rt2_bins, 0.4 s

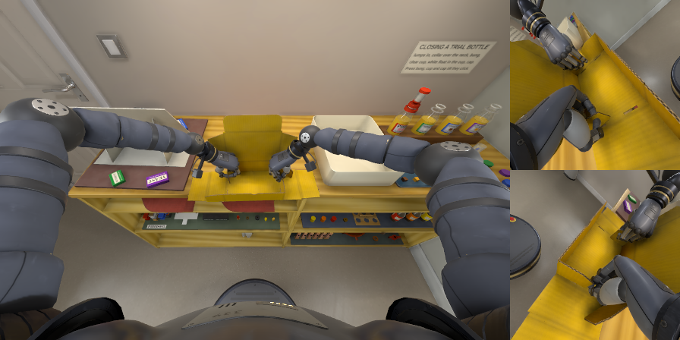R 541 -103 877, 1 -13 -99, -3 99 -13, 0, tips 14 43 123, 21 51 126, 4 50 124, -13 51 122, -28 53 110. L 556 102 870, 10 2 -99, -7 100 2, 0, tips 19 -33 108, 20 -47 106, 7 -46 61, -10 -43 56, -22 -41 50. Base. Head 0 52. Camera 121 -1 1460, 62 0 -78, 0 -100 0

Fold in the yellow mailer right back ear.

0 126 126 148 128 128 126 242 127 115 130 129 140 130 128 137 129 128 134 128 127 136 128 128 128 128 128 128 128 255 128 128 128 128 128 128 128 128 128 128 128 128 128 128 128 128 128 128 128 128
